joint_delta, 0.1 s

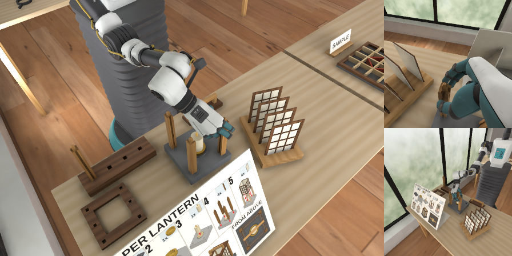R joints 54 -1 56 22 -65 18, 725 -124 191, 8 55 -83, 99 -13 1, 32, tips 15 23 125, 24 70 125, 7 70 125, -10 41 61, -22 40 55. Torso joints 367. Base. Camera 1049 -518 833, -47 39 -79, 67 74 -3

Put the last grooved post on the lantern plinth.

R502509517506481503499t500500500i500500500m500500500r500500501l501500504 B500500500
